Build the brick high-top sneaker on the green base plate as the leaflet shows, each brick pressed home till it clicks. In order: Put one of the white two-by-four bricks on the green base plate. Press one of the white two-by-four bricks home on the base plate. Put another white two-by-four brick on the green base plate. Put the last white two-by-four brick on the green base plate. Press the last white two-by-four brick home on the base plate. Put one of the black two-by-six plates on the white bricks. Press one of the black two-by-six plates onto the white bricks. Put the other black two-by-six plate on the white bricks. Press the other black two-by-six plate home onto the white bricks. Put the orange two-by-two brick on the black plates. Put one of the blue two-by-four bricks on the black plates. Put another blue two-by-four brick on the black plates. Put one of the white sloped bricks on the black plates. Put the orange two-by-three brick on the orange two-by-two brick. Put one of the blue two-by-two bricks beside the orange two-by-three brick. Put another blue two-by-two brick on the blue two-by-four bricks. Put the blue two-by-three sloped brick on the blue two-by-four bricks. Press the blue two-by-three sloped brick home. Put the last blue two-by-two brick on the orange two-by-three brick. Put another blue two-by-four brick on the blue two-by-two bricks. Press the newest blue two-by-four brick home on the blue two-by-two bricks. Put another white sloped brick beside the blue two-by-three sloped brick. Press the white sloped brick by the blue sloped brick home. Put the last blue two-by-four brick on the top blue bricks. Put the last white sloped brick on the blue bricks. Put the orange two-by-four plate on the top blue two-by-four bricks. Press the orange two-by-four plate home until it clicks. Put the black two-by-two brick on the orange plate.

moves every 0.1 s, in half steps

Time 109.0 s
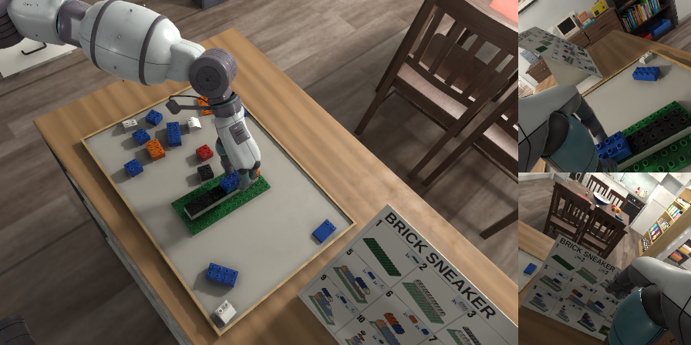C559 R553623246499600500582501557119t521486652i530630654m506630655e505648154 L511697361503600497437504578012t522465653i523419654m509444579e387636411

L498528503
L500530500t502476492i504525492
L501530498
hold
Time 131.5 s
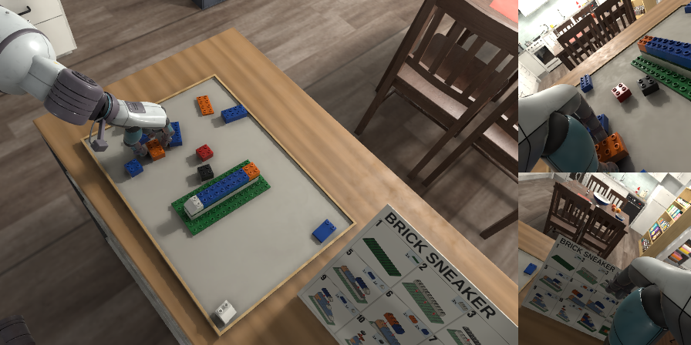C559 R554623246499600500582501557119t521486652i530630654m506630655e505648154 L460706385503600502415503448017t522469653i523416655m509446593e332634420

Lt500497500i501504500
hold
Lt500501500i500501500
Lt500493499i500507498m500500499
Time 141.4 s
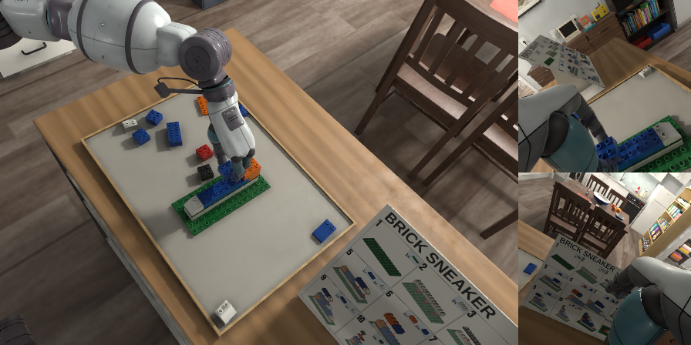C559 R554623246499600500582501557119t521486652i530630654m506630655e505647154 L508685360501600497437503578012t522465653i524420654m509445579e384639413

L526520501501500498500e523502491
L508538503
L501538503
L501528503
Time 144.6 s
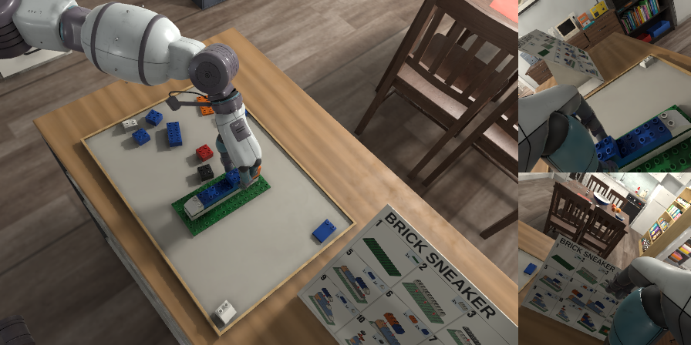C559 R554623246499600500582501557119t521486652i530630654m506630655e505647154 L511694361502600497438504579016t522468653i523417655m509444579e388643412

L500472500t500504500i499496500m500500501
L499454502t500502501i499497500m500501504e498476499
L488462507500510500500t500504500i499495500m500501506e494484501
L471480514500522500500t500503500m500501509e489502505
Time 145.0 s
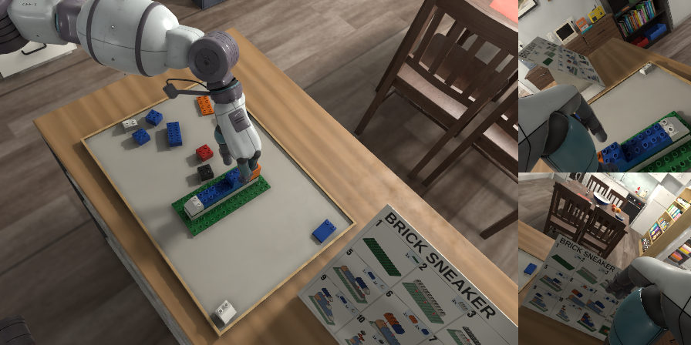C559 R554623246499600500582501557119t521486652i530630654m506630655e505648154 L509687361502600497442504582021t521471653i522413655m509446584e387640412

L446494529500540500500m500500508e482516509
L426496541499556502500i500499500m500500503e479520510
L411502548501566503500m500500503e480516508
L402506552501572503500m500500503e483518508
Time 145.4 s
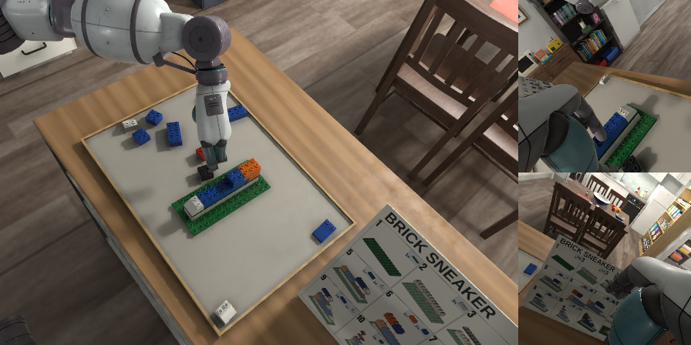C559 R554623246499600500582501557119t521486652i530630654m506630655e505648154 L493686370502600497480503598024t521473653i522411655m509446590e382643414

L399512552501576503500e485518507
L399522552499578504500m500500502e484514506
L402526552502576504500e487510505
L402534552502576504500e481512506
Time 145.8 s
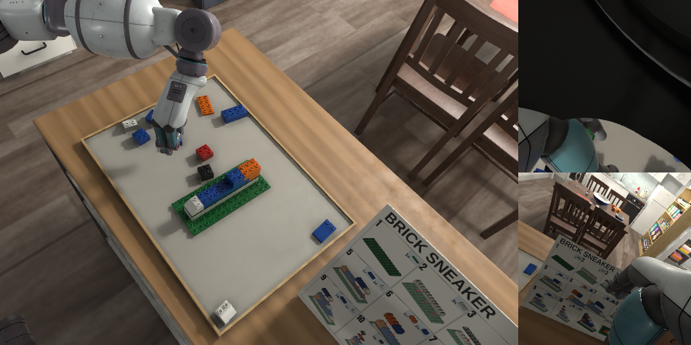C559 R554623246499600500582501557119t521486652i530630654m506630655e505648154 L471691381501600497535503594024t521473653i522411655m509446592e377647416

L406540549502572504500e476510507
L416538544502564504500e471486507
L437532532502548504500e478466504
L459522521502532504500e492466502
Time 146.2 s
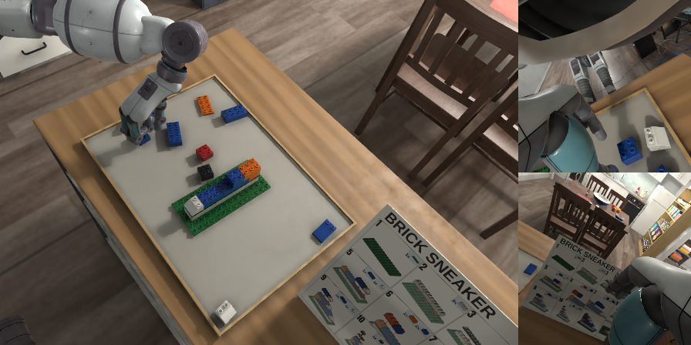C559 R553623246499600500582501557119t521486652i530630654m506630655e505647154 L456698390499600497569503572024t521473653i522411655m509446592e370645418

L480512511502516504500e500482500
Le503496499
hold
hold
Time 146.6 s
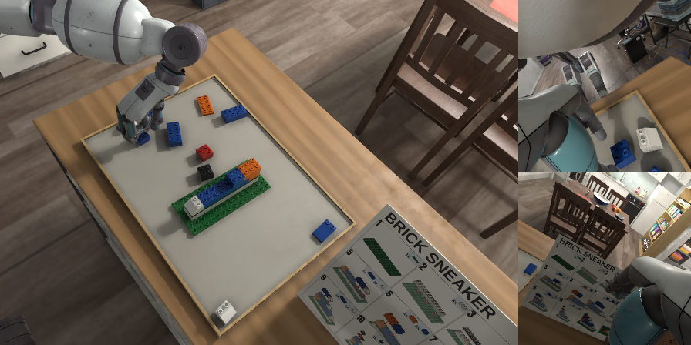C559 R554623246499600500582501557119t521486652i530630654m506630655e505648154 L454699391498600497573503569024t521473653i522411655m509446592e370643418

hold
hold
L488518507
L481534514t500499500i500502500
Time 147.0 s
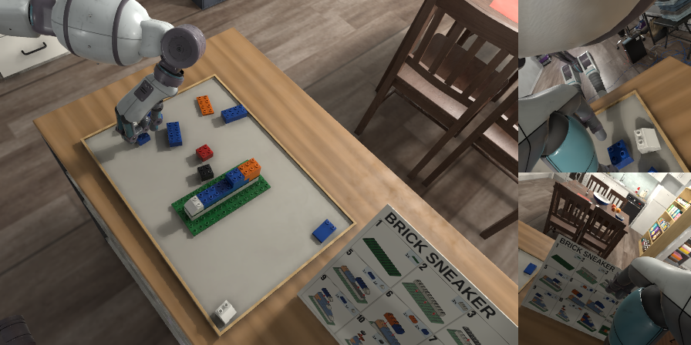C559 R554623246499600500582501557119t521486652i530630654m506630655e505648154 L453701391497600498572503569024t521473653i522411655m509446592e369643418

L485536511t500496500i500505500
L495526504e497504501
L500514500t500496500i501505500
L501504498t500497500i501505500
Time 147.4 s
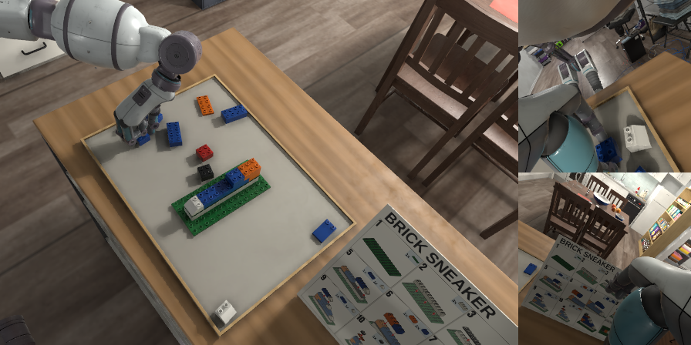C559 R554623246499600500582501557119t521486652i530630654m506630655e505647154 L451706392498600498572503569017t522469653i523416655m509446592e367645419

Lt500497500i501505500
Li500505500
Lt500497500i500505499
Lt501487497i502514496m500500497
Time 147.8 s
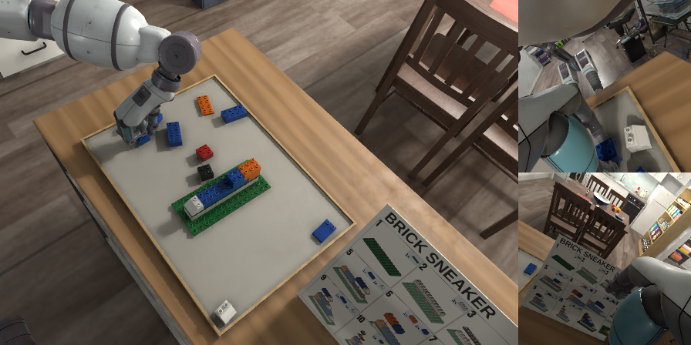C559 R554623246499600500582501557119t521486652i530630654m506630655e505648154 L451706392498600498572503569015t522468653i523420655m509446592e367645419

L500498500t502477493i504522492m500501496
L500486500t502475493i504523492
L501474498500498500500t502474493i504524492m500500496
L511472491500490500500m500500496
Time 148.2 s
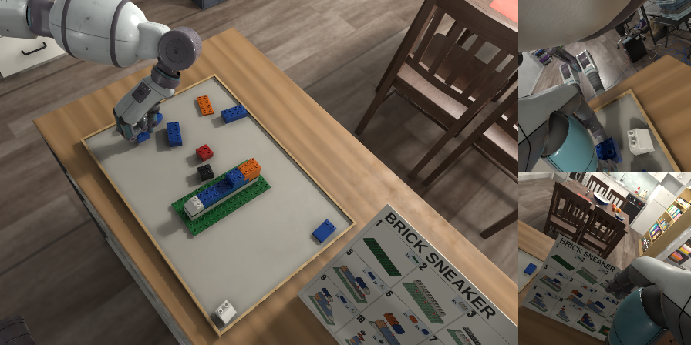C559 R554623246499600500582501557119t521486652i530630654m506630655e505648154 L452702392498600498571503570012t521466653i524421655m509447587e367644419

L527476482500480500500m500500496
L550470466500462500500t503475492m500500496e523488494
L567458451500446500500e522480493
L581452442498434499500m500500496e524480493
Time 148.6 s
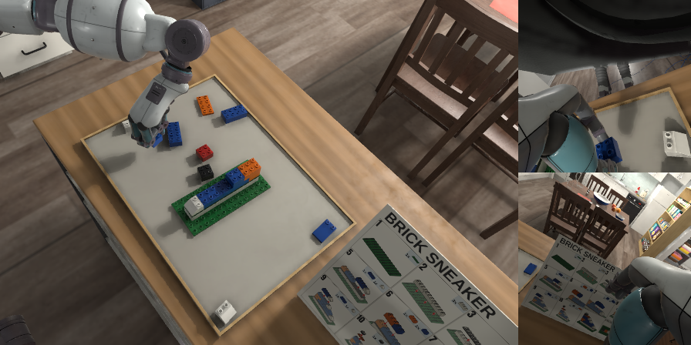C559 R554623246499600500582501557119t521486652i530630654m506630655e505648154 L463695384498600498546503589012t521466653i524420655m509446583e371642417

L587454436498428499500e522482493
L591460434498424499500i503525491m500499497e517478492
L591466434499424497500e512476493
L592474432499424494500e509476494
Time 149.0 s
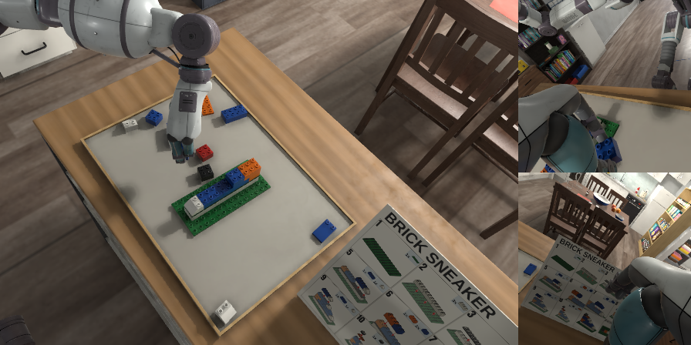C559 R554623246499600500582501557119t521486652i530630654m506630655e505647154 L482687370498600498493502600012t521466653i523420655m509446579e377636415

Re502506504 L590484433498424496500t504476493m500498499e509482497
L586488438498428496500e512478493
L577498444499436494500e513474492
L558498457499452494500e507474493
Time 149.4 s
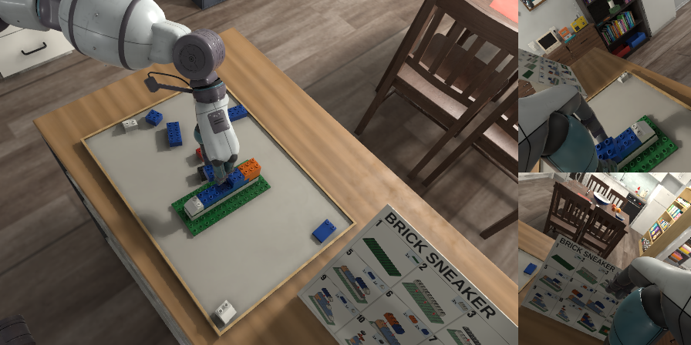C559 R554623246499600500582501557119t521486652i530630654m506630655e505648154 L500686357500600497447502585013t522466653i523420655m509444578e381631413

L536502472499470494500e507478493
L518522488501484496500e503500499
L507538500e501516503
L504538505e498514503
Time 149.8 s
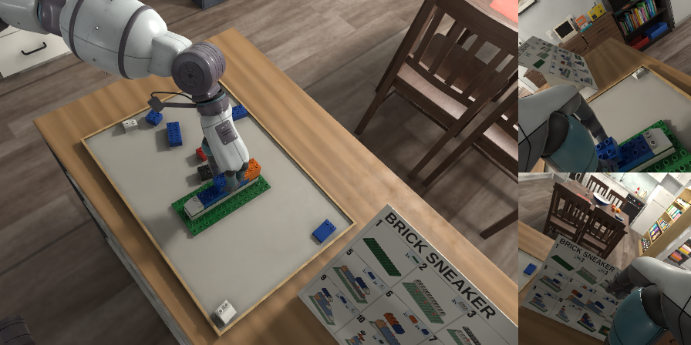C559 R554623246499600500582501557119t521486652i530630654m506630655e505647154 L504690355502600498438503579013t522466653i523420655m509444578e383629412

L501532503
L502512501
L500506500
hold
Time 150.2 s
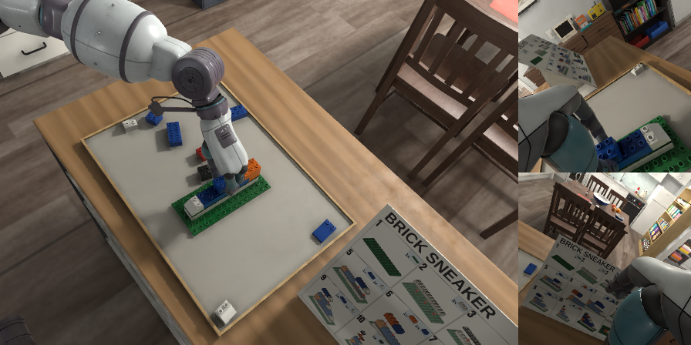C559 R553623246499600500582501557119t521486652i530630654m506630655e505648154 L504693355502600498438503579013t522466653i523420655m509444578e383631412

hold
L500502500
L500498500
L503496502
L507496505
L505502503
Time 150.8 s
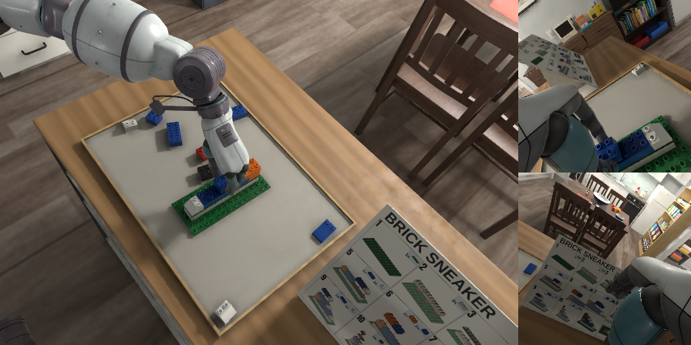C559 R554623246499600500582501557119t521486652i530630654m506630655e505648154 L504692356502600498438503579013t522466653i523420655m509444578e383631412

L503508499
L501506498500498500500
L501502498500496500500
L500502500500502500500
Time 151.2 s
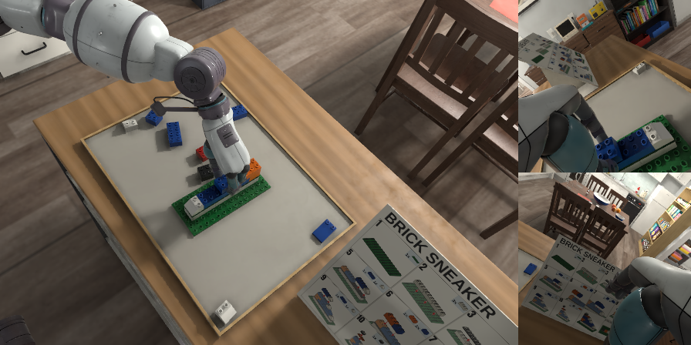C559 R553623246499600500582501557119t521486652i530630654m506630655e505648154 L505693356502600498437503578013t522466653i523420655m509444578e383631412

L499504502498508499500
L499508502498504499500
L500514500500498500500
L500520500
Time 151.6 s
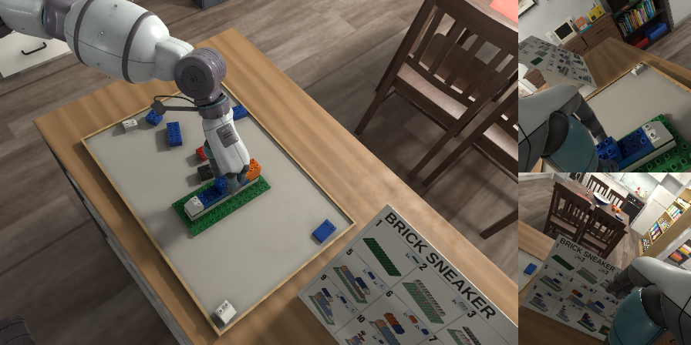C559 R553623246499600500582501557119t521486652i530630654m506630655e505648154 L505693356503600497439504579013t522466653i523420655m509444578e383633413

L500524500
L500524500
hold
hold
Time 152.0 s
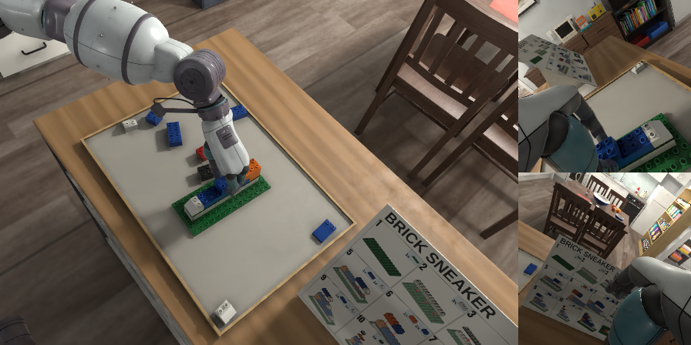C559 R553623246499600500582501557119t521486652i530630654m506630655e505648154 L505694355503600497439504579013t522466653i523420655m509444578e383633413

L500516500t501488497i502513497e497496501
L500510500t501500500i500501500e501494498
L500508500t500501500i500499500
L500506500
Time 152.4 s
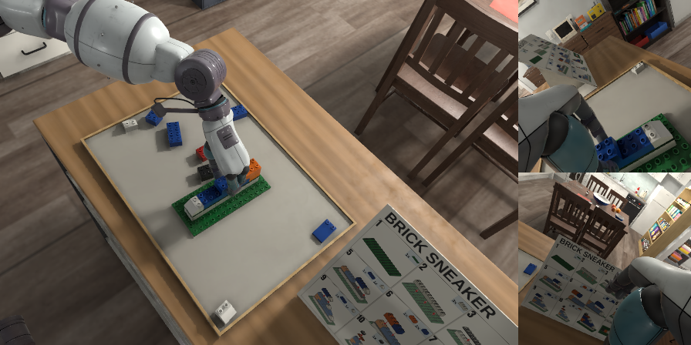C559 R554623246499600500582501557119t521486652i530630654m506630655e505647154 L505694355503600497439504579016t522468653i523419655m509444578e383632412

L499502502t500500499i500499500
L500492500t500501500i500499500
L500472500t500504500i499495500m500500501
L501452498t500502500i500497499m500501504
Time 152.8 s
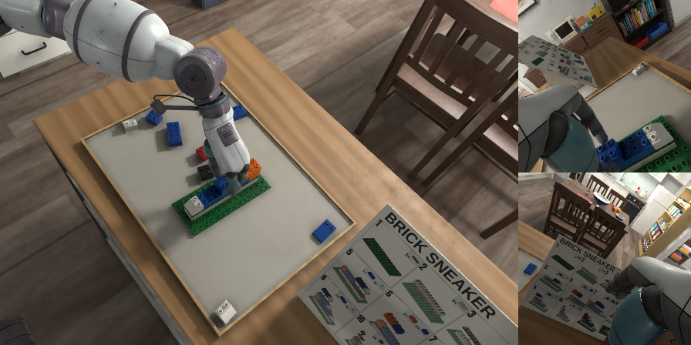C559 R554623246499600500582501557119t521486652i530630654m506630655e505647154 L505690355503600497439504579020t522470653i523415655m509444579e383631412

L512452496500498500500t500503500i500496500m500501505
L527460492t500501500i500498500m500500507e525476485
L553454483m500500507e550472473
L573438475500498500500m500500507e569470463
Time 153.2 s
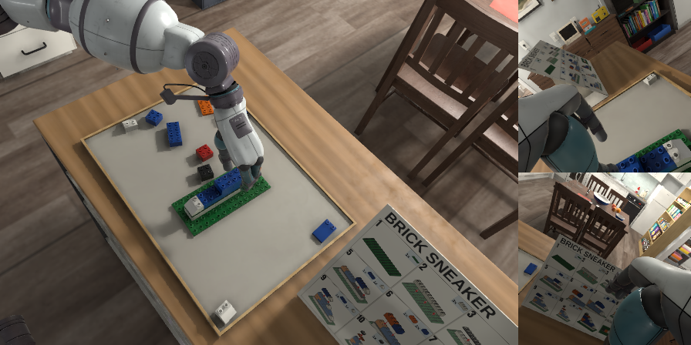C559 R553623246499600500582501557119t521486652i530630654m506630655e505648154 L513680353502600497438504578022t522472653i523413655m509445587e388627409

L591426470500496500500m500502505e582466452
L599424466m500501504e589464440
L604426465
L607432464501496498500
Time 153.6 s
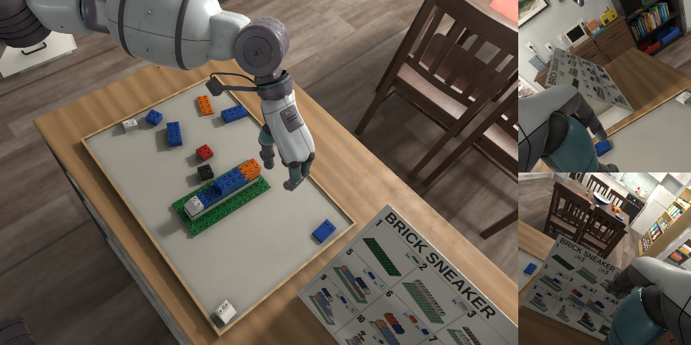C559 R553623246499600500582501557119t521486652i530630654m506630655e505647154 L534664346502600496437504577022t522472653i523413655m509446592e408620397

L611438465e599478412
L612444463501496498500m500500501e600478399
L608452462503496499500
L600462467503496499500
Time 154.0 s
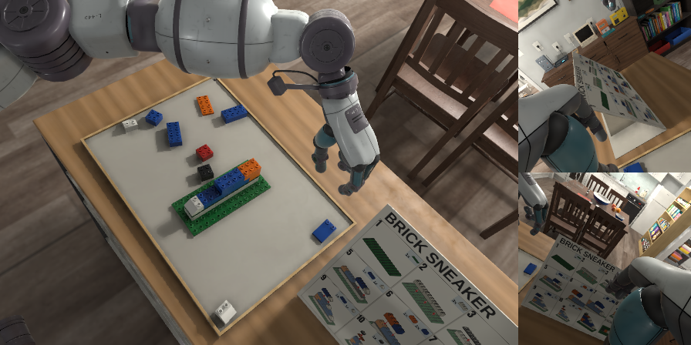C559 R554623246499600500582501557119t521486652i530630654m506630655e505647154 L557652338501600497435503576022t522472653i523413655m509446593e430617376

L576478474502496497500
L549496485
L524534497
L508574503e498530518
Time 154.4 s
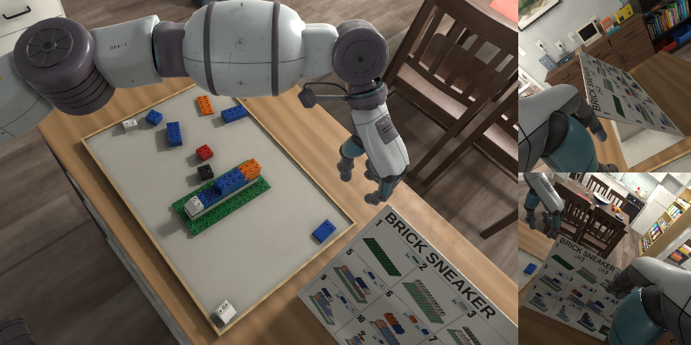C559 R553623246499600500582501557119t521486652i530630654m506630655e505647154 L566655335502600497434504575022t522472653i523413655m509446593e441619361

L502598504e492540533
L501600503e490542532
L500598500500500500500e495546525
L498598499e495544521
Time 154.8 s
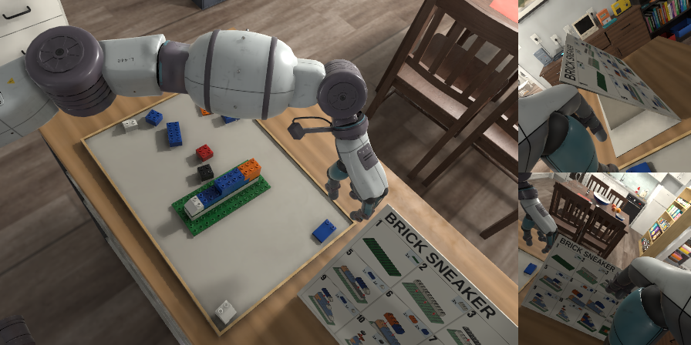C559 R554623246499600500582501557119t521486652i530630654m506630655e505648154 L566677336502600497434503575022t522472653i523413655m509446593e439628367

L501596498
L500590500
L499558502
hold
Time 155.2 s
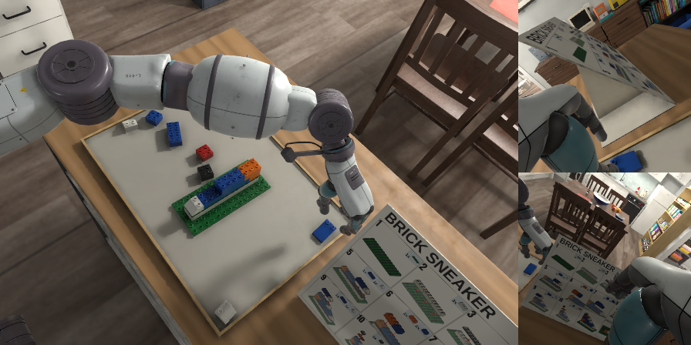C559 R554623246499600500582501557119t521486652i530630654m506630655e505648154 L566692336502600497434503575022t522472653i523413655m509446593e439637370

L500498500
hold
hold
hold
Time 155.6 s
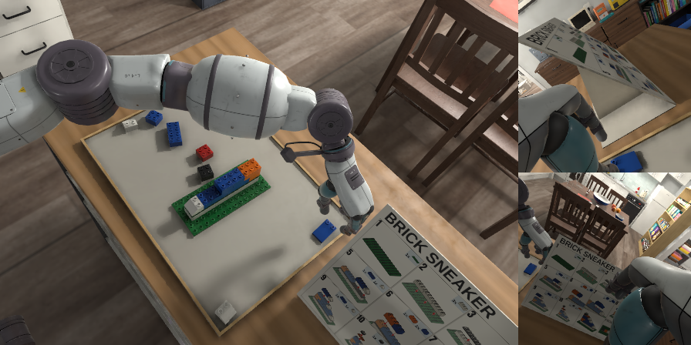C559 R554623246499600500582501557119t521486652i530630654m506630655e505648154 L566692335502600497434504575022t522472653i523413655m509446593e439637370

L498506503
L497516505
L498552503500502500500e501522503
L500582500e504538501
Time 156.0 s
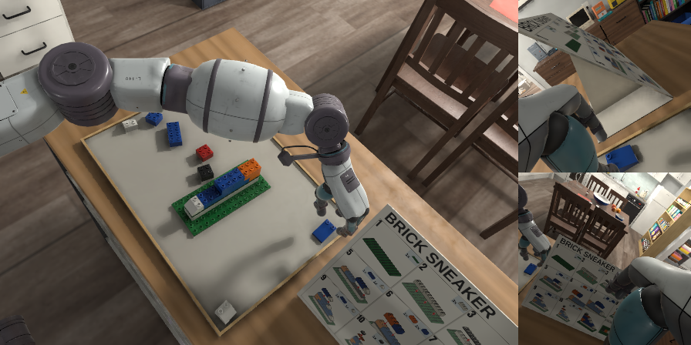C559 R553623246499600500582501557119t521486652i530630654m506630655e505648154 L565699336502600498434503575022t522472653i523413655m509446593e439639371

L501574498
L500542500t500499500i500501500
L500514500t500496500i500504500
hold
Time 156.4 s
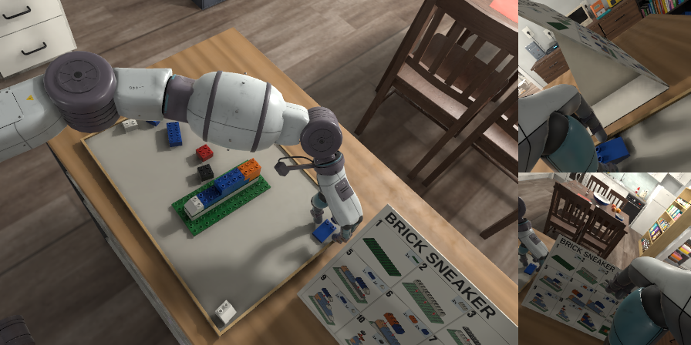C559 R553622246499600500582501557119t521486652i530630654m506630655e505648154 L566705336503600497434505575019t522470653i522413655m509446593e439645371

Li500504500
Lt500497500i501505500
L499514502i501505500
Lt500497500i501505500
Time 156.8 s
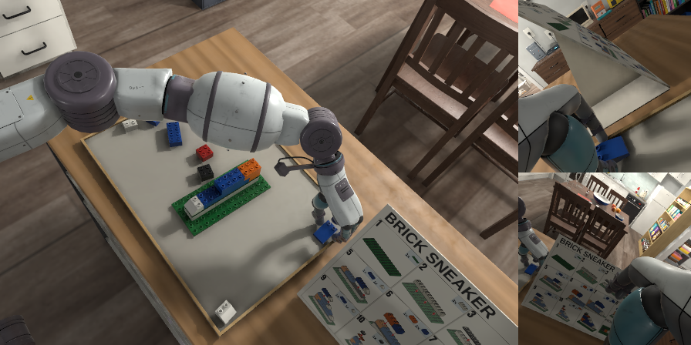C559 R553623246499600500582501557119t521486652i530630654m506630655e505648154 L566705336503600496434505575015t522466653i523415655m509446593e439645371

Lt500497501i501506500
Li501507500
Lt499504500i500500499
L499508502t499509500i499496499
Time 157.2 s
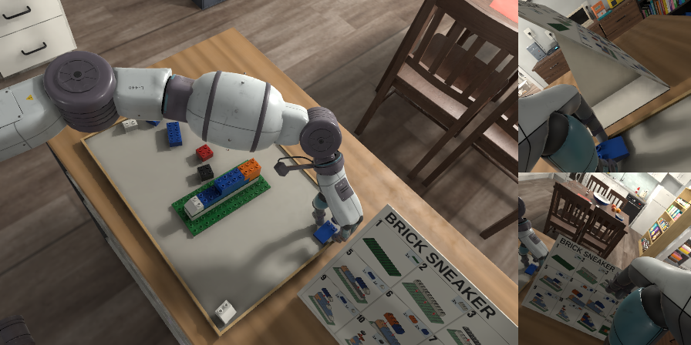C559 R553623246499600500582501557119t521486652i530630654m506630655e505648154 L566705336504600496434505575016t522467654i522415655m509446593e439645371

L501502503t499510499i499494498
L501498503t500505500
L500494500i499496500
L498470499i500499500
